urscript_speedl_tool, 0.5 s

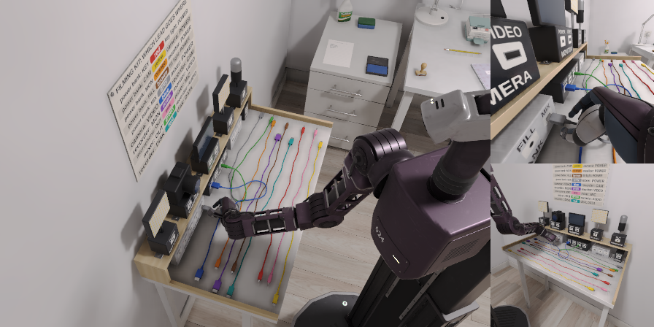R -111 1227 777, -63 74 24, 37 2 93, 11, tips 13 23 104, 12 56 105, 5 36 62, -9 34 55, -18 32 50. Base. Camera 2048, 0 78 62, 100 0 0

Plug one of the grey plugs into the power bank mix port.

speedl(in_tool([-0.007, 0.002, -0.003, 0.04, -0.06, -0.07]), a=5)
rq_move(222)
set_thumb([0.000, 0.000, 0.000])
set_index([0.000, 0.000, 0.000])
set_middle([0.000, 0.000, 0.000])
set_ring([0.000, 0.000, 0.000])
set_little([0.000, 0.000, 0.000])
set_base([0.000, 0.000, 0.000])
